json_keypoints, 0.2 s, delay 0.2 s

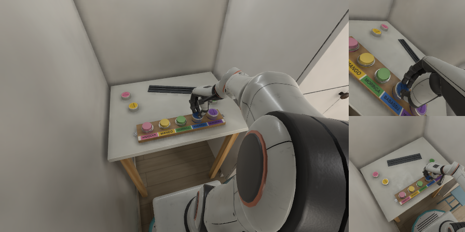R 486 -113 71, -1 1 -100, 99 17 -1, 15, tips 22 50 175, 33 88 177, 9 84 175, -14 57 90, -30 56 81. Camera 15 137 621, 65 -17 -74, -25 -97 0
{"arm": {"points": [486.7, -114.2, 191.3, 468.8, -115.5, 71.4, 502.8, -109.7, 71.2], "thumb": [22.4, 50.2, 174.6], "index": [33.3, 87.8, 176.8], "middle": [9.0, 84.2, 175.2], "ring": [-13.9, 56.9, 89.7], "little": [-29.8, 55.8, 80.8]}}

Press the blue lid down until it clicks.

{"arm": {"points": [496.6, -125.7, 200.8, 456.5, -131.5, 80.8, 536.6, -119.2, 80.8], "thumb": [21.3, 22.6, 176.9], "index": [33.8, 109.6, 178.0], "middle": [9.1, 109.9, 178.1], "ring": [-13.8, 56.9, 92.0], "little": [-29.9, 55.9, 83.4]}}
